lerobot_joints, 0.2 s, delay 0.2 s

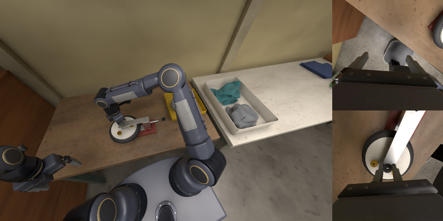R joints -19 58 32 80 -45 70 135, 454 93 924, 0 0 -100, -94 -35 0, 25. L joints 0 -15 -17 128 -27 62 16, 252 338 991, 0 0 -100, 36 -93 0, 110. Torso joints 503. Base. Camera 40 -27 1507, 55 -23 -80, -38 -92 0
{"right_j1.pos": -19.3, "right_j2.pos": 57.8, "right_j3.pos": 31.8, "right_j4.pos": 79.9, "right_j5.pos": -45.0, "right_j6.pos": 69.9, "right_j7.pos": 135.1, "right_grip.pos": 22, "left_j1.pos": -0.1, "left_j2.pos": -14.7, "left_j3.pos": -17.3, "left_j4.pos": 128.5, "left_j5.pos": -26.8, "left_j6.pos": 61.9, "left_j7.pos": 15.9, "left_grip.pos": 100, "t1.pos": 502.6, "forward.pos": 0.0, "left.pos": 0.0, "turn_left.pos": 0.0}

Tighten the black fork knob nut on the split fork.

{"right_j1.pos": -18.1, "right_j2.pos": 58.4, "right_j3.pos": 34.0, "right_j4.pos": 79.9, "right_j5.pos": -46.7, "right_j6.pos": 70.8, "right_j7.pos": 121.6, "right_grip.pos": 35, "left_j1.pos": -0.1, "left_j2.pos": -14.7, "left_j3.pos": -17.3, "left_j4.pos": 128.5, "left_j5.pos": -26.8, "left_j6.pos": 61.8, "left_j7.pos": 15.9, "left_grip.pos": 100, "t1.pos": 502.6, "forward.pos": 0.0, "left.pos": 0.1, "turn_left.pos": 0.0}
